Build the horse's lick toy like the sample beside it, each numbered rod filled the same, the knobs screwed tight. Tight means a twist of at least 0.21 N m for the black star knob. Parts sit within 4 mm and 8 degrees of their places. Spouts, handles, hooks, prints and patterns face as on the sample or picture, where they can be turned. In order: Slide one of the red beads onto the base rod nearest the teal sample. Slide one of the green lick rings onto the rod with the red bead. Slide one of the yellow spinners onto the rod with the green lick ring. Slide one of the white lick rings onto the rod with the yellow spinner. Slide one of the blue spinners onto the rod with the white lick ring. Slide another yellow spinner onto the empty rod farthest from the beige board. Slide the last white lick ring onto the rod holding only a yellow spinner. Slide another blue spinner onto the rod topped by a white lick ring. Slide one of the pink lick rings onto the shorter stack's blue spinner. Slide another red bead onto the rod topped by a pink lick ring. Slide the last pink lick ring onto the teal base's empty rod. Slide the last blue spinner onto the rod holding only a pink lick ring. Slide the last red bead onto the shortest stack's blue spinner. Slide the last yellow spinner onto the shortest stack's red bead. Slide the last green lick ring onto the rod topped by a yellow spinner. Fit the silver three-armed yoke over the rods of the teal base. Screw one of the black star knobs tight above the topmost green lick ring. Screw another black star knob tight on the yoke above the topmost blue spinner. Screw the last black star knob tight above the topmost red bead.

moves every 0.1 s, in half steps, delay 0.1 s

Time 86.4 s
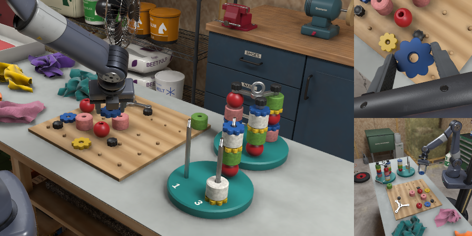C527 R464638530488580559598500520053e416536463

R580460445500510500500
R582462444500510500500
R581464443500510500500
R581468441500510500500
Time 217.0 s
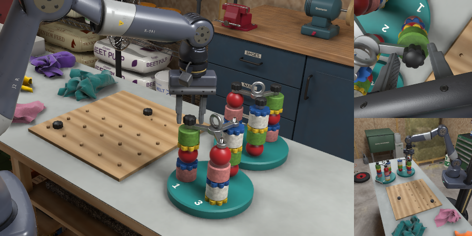C527 R516632502500600500402500483043e442547470

R498498499500388500500
R498498499500388500500
R499500497500388500500
R499498497500390500500
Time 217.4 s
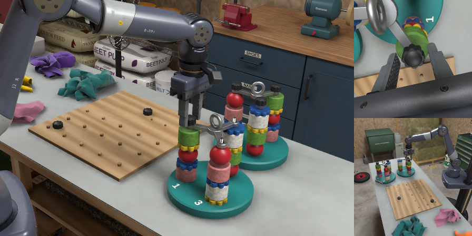C527 R516632503500600499448500415043e441547470

R499498497500390500500
R498498499500388500500
R498500499500388500500
R498500499500390500500
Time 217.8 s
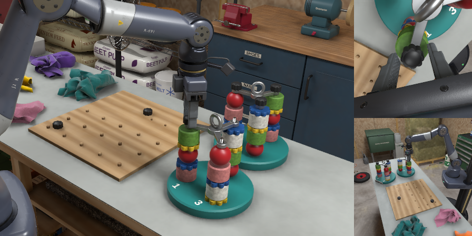C527 R516632502500600500529500404043e441547470

R499500497500390500500
R499498497500390500500
R498498499500390500500
R500498500500388500500
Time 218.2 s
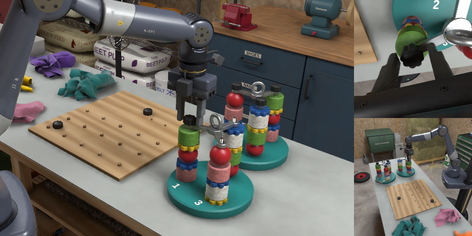C527 R516632502500600500590500457043e441547470

R500500500500390500500
R499500497500390500500
R499498497500388500500
R498498499500388500500
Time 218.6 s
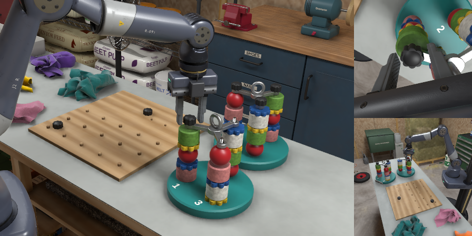C527 R516632502499600500593501538043e442547470

R498498499501388498500
R498498499501388498500
R499498497500390500500
R499500497500390500500
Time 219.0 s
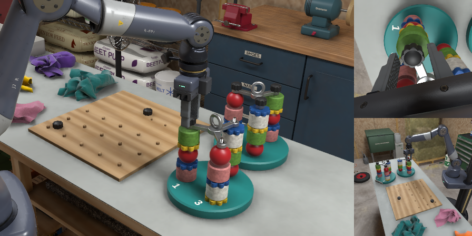C527 R516632503500600500534500594043e441547470

R499500497500406500460
R498498499500452500460
R498498499500486500462
R499498497500502500500
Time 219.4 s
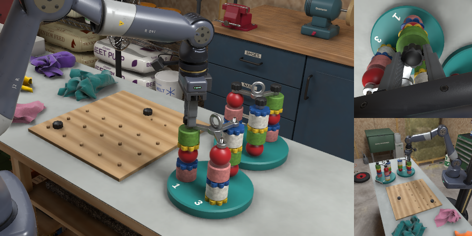C527 R516632503499600500481500598031e442547470

R499498497500524500500
R499498497500564500500
R499498497500596500500
R499498497500610500500
